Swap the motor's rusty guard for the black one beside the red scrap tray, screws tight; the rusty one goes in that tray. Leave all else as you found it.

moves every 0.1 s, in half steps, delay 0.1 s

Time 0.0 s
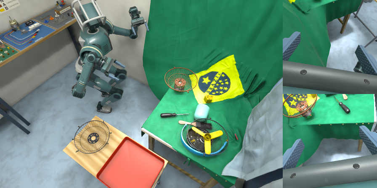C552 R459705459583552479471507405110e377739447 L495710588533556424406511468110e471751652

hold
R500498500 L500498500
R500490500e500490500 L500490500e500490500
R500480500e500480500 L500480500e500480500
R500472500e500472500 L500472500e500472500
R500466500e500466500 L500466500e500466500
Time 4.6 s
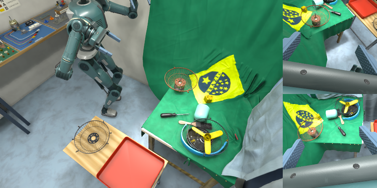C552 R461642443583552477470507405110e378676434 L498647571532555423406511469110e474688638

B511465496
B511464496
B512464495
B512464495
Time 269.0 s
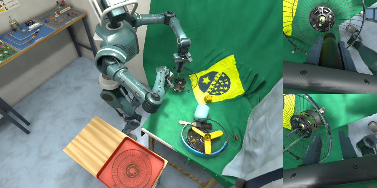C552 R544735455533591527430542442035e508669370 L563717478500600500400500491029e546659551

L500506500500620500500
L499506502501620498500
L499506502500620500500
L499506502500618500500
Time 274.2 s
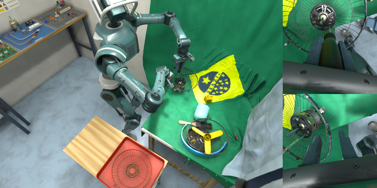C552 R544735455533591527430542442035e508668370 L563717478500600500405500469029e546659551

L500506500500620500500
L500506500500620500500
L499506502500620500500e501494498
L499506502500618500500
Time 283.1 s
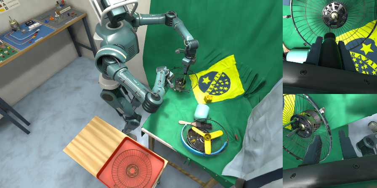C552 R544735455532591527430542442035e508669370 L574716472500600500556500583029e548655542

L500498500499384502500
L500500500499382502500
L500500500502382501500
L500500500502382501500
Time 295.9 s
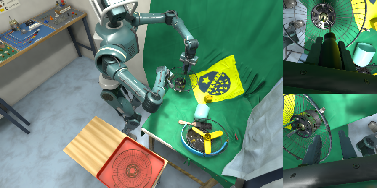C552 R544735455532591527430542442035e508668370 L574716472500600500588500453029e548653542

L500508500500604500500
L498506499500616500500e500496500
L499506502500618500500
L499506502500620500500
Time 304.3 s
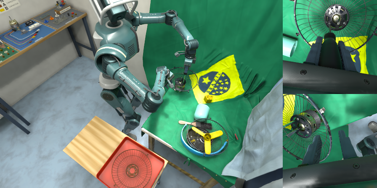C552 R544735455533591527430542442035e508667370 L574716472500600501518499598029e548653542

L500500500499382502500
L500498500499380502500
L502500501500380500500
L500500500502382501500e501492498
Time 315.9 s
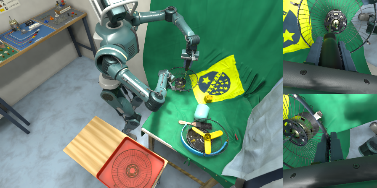C552 R549747459532591526429541443005e511675376 L576712477500600500401500515029e547648546

L499498508500398500500
L499498508500398500500e498488506
L499498508500398500500
L499498508499400502500
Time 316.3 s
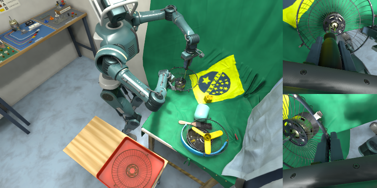C552 R549747460532591526429541443005e511675376 L576711479500600500419500442029e547647548

L499498508499400502500
L497500509502398501500
L497498508502398501500
L497498508500398500500
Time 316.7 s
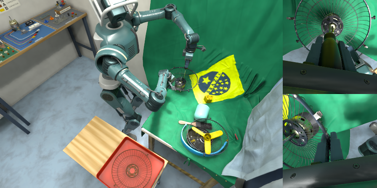C552 R549747460532591526429541443005e512676376 L575711481500600500482500402029e547646549

L497498508500398500500
L497498509502400501500
L497498509502400501500
L495498509500398500500
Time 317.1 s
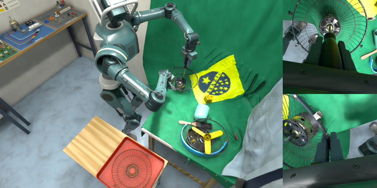C552 R549747460532591526429541443005e512676376 L575711483500600501555501417029e546645551

L495498509500402500500
L496498507500420500500e498488506
L499498504500442500500e499490502
L499498502500470500500
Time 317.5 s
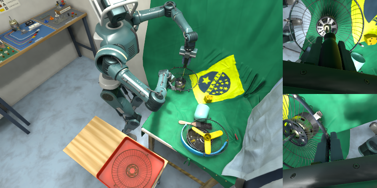C552 R549747460532591526429541443005e512675377 L574710484500600500595500468029e546643552

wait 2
L500500500500500500500
hold
L499506502
L497512503
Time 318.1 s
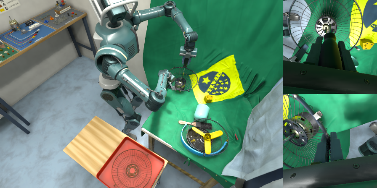C552 R549747460532591526429541443005e511675377 L574711484500600500597500476029e546642553

L497516503
L499518502
L500516500
L500512500500506500500
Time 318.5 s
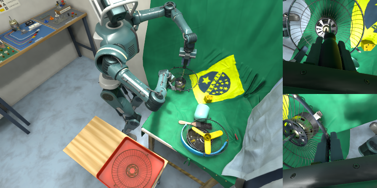C552 R549747460532591526429541443005e511675377 L574714485500600501597500476029e546644553

L500510500500536500500
L500510500498570499500
L500506500498598499500
L500506500500612500500
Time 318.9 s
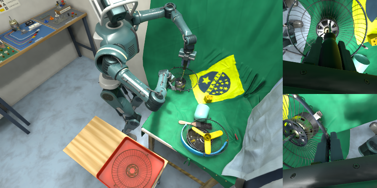C552 R549747459532591526429541443005e511675377 L574716485500600500587500450029e546646553

L498506499500616500500e500502500
L497506501500618500500
L499506502498618499500
L499506502498620499500
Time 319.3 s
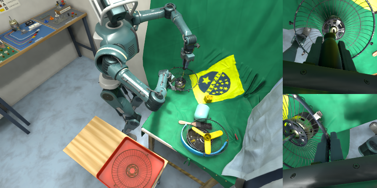C552 R549747460532591526429541443005e511675377 L574716485501600500519500402029e546647553

L499506502500620500500
L500506500500620500500
L499506502500618500500
L499506502500618500500e500502500
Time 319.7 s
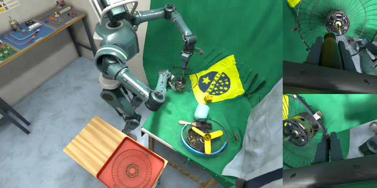C552 R549747460532591526429541443005e511675377 L574716485500600500434500424029e546648554

L499506502500620500500
L500506500501620498500
L500506500500618500500
L499506502500618500500
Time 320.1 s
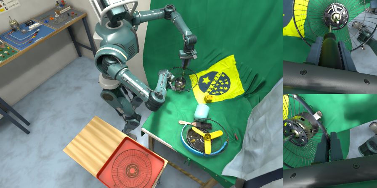C552 R549747460532591526429541443005e511675377 L574716485500600500400500504029e546649554

L499506502498618499500
L499504502498620499500e499500502
L500504500501618498500
L500504500501618498500
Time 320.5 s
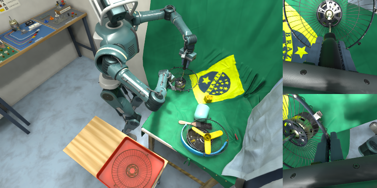C552 R549747460532591526429541443005e511675377 L574716485499600499441500581029e546650554

L500504500500618500500
L500504500500618500500
L498504499501614498500
L498502499499602497500
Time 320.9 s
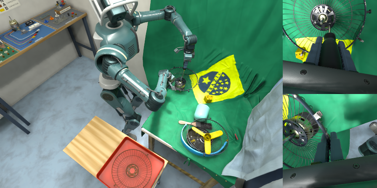C552 R549747460532591526429541443005e511675377 L574716485499600500526500597029e546651554

L500502500500562500500
L500502500500522500500
hold
hold
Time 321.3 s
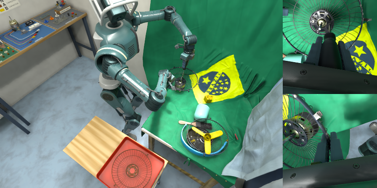C552 R549747460532591526429541443005e511675377 L574716485500600500568500573029e546651554

L500496500499462502500e501492498
L500492500499424502500
L500492500500400500500
L499496502500388500500
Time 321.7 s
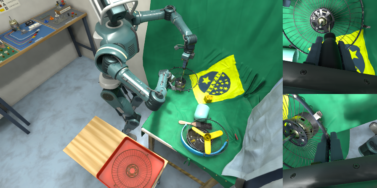C552 R549747460532591526429541442005e512674377 L574716485499600500545500589029e546650554

L502498501500384500500
L500498500501382503500e499492497
L500498500501382503500
L500498500500382500500
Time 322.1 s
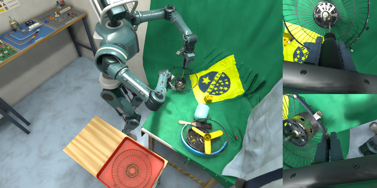C552 R549747460532591526429541442005e511675377 L574715485499600500461500592029e546649554

L499498502500380500500
L497500501502380501500
L498500499502382501500
L500500500500384500500
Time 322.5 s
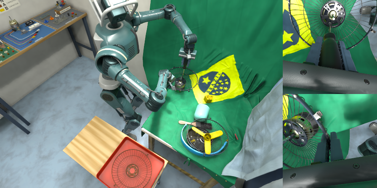C552 R549747460531591526429541442005e512676376 L574715485500600500404500527029e546648554

L500500500500382500500
L500498500499382502500e501490498
L498498499499380502500
L498500499500380500500
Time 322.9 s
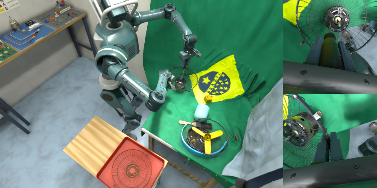C552 R549747460531591526429541442005e512675377 L574715485500600500418500442029e546647554

L499502502502382501500
L500498500502382501500
L500500500502382501500
L500500500500382500500
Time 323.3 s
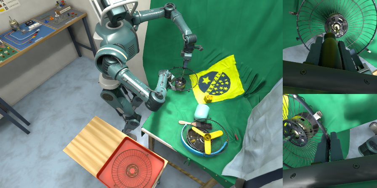C552 R549747460532591526429541442005e511675377 L574715485500600500495500400029e546646554

L500498500500382500500e499486497
L500498500499382502500
L501502498499386502500
L500506500502406501500
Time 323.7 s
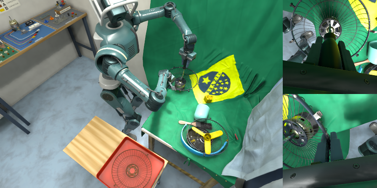C552 R549747460532591526429541442005e512675377 L574715485500600500575500433029e546644553

L499508502500484500500
L500510500500564500500
L498508499500604500500
L498506499498616499500
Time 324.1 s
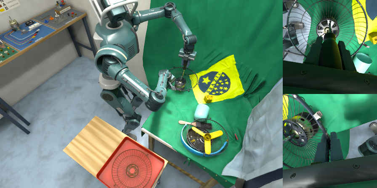C552 R549747460531591526429541443005e512675377 L574716485500600500584500446029e546645552

L499506502498618499500
L499506502498620499500e501506503
L499506502498622499500
L497506501500620500500
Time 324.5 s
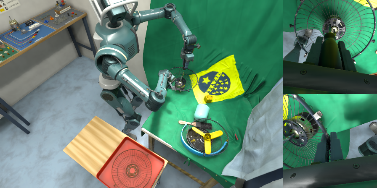C552 R549747460531591526429541443005e512675377 L574716485500600500512500401029e546646553

L498506499500620500500
L500506500500620500500
L499506502500620500500
L499506502498620499500
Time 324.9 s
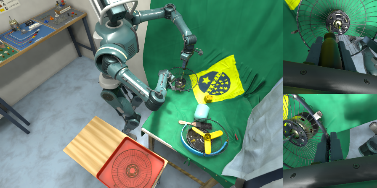C552 R549747459532591526429541443005e511675377 L574716485500600500430500429029e546648553

L499506502498620499500e500502500
L500506500500620500500
L500506500500620500500
L500506500500620500500
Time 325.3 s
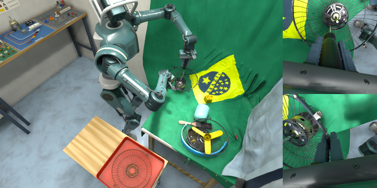C552 R549747460532591526429541443005e511675377 L574716485500600499401500510029e546648554

L499506502498620499500
L500506500498620499500
L500506500501620498500e501502496
L498506499501620498500
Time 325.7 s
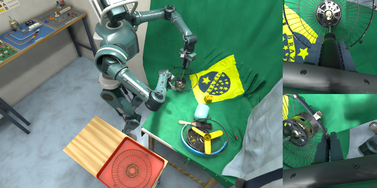C552 R549747460531591526429541443005e512675377 L574716485499600499446500584029e546650554

L500506500498620499500
L500506500498618499500
L500504500500608500500
L500504500500590500500
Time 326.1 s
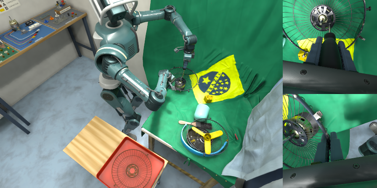C552 R549747459531591526429541443005e511675377 L574716485499600500532500595029e546650554

L500504500498554499500
hold
L498504499500504500500
hold
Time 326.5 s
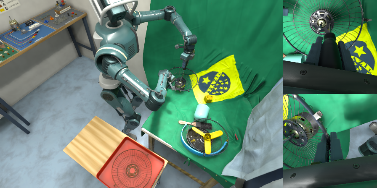C552 R549747460531591526429541443005e511675377 L574717485500600500568500574029e546651554

L500502500500494500500
L499496502500464500500e501494498
L500492500500428500500
L500492500500402500500
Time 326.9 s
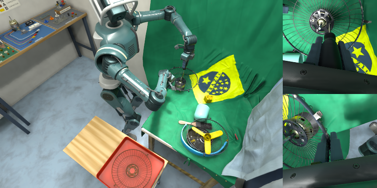C552 R549747460532591526429541442005e511675377 L574716485500600501559500581029e546650554

L500496500499390502500
L500498500499384502500e501492498
L500498500500382500500
L499498502502382501500
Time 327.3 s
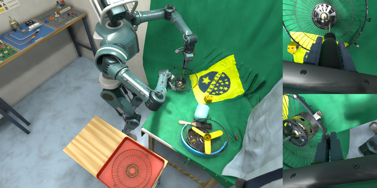C552 R549747460531591526429541442005e512675377 L574715485499600500483500599029e546649554

L499500502502382501500
L500500500500382500500
L498498499500382500500e498488499
L497498501500382500500
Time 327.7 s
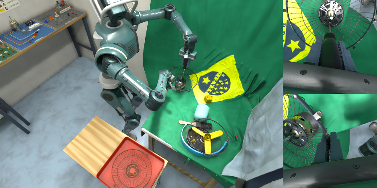C552 R549747460532591526429541442005e511675377 L574715485500600500413500548029e546648554

L498498499500382500500
L500498500499380502500
L500500500499382502500
L500500500502382501500
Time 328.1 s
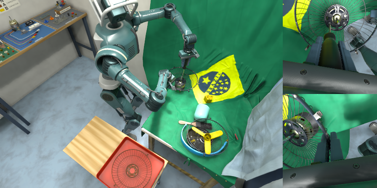C552 R549747460531591526429541442005e512676377 L574715485500600499408500462029e546647554

L500500500502382501500
L500500500500380500500
L498500499500382500500
L498500499501382503500
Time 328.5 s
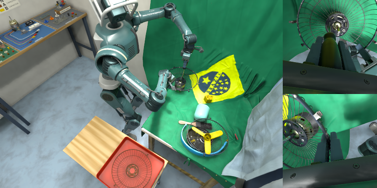C552 R549747460532591526429541442005e512676377 L574715485500600500473500404029e546646554

L500500500501382503500e500486494
L500498500500382500500
L500498500500384500500
L500502500500388500500
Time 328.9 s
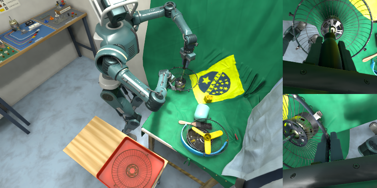C552 R549747460531591526429541442005e512675377 L574715485500600500558500419029e546643553

L500504500502406501500
L500508500500482500500
L500510500500564500500
L499508502500604500500
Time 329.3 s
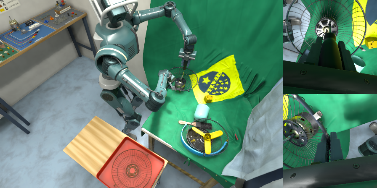C552 R549747460532591526429541442005e512675377 L574716485500600500592500461029e546643552

L498506499498616499500
L499506502498618499500
L499506502500620500500e501508503
L499506502500620500500
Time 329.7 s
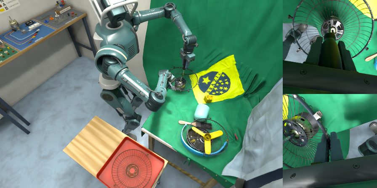C552 R549747460531591526429541443005e512675377 L574717485501600500534500406029e546646553

L499506502500620500500
L499506502498620499500
L499506502498620499500e499502504
L500506500500620500500
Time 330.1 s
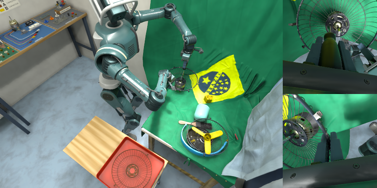C552 R549747460532591526429541443005e511675377 L574717485500600500447500415029e546647554

L498506499500620500500
L500506500500620500500
L499506502500620500500
L499506502498620499500
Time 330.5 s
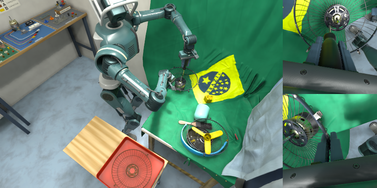C552 R549747460531591526429541443005e512675377 L574717485500600500401500489029e546648553

L499506502498620499500
L500506500500618500500e501504496
L500506500501620498500
L500506500501620498500
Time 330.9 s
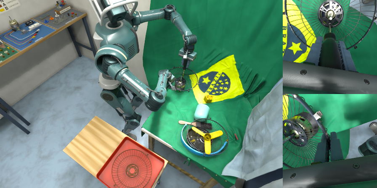C552 R549747460531591526429541443005e512675377 L574717485499600500429500570029e546649554

L500506500500620500500
L500506500500620500500
L500506500498618499500e500502500
L500504500498608499500
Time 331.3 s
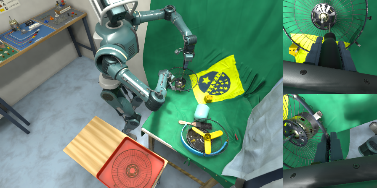C552 R549747460531591526429541443005e511675377 L574717485499600500510500599029e546650553

L500504500498588499500
L500504500500552500500
L500502500500520500500
hold
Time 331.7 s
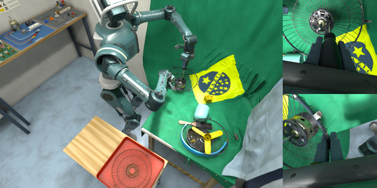C552 R549747460531591526429541443005e512675377 L574717485499600500567500574029e546650553

hold
L498496499500462500500
L498490499500424500500
L500490500500402500500
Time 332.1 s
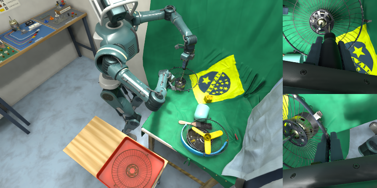C552 R549747460532591526429541442005e512675377 L574716485499600501560500580029e546650553

L501496503500388500500e500492500
L499498502500382500500
L500498500500382500500
L500500500499382502500
